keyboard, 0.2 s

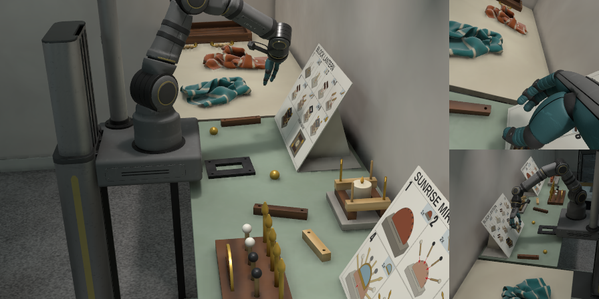R 118 650 1942, -29 95 11, 33 0 94, 35, tips 12 16 104, 17 63 105, 3 63 105. Base. Camera 836, -1 42 91, 100 3 0

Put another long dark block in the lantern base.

> a15 f13 w47 q15 x1
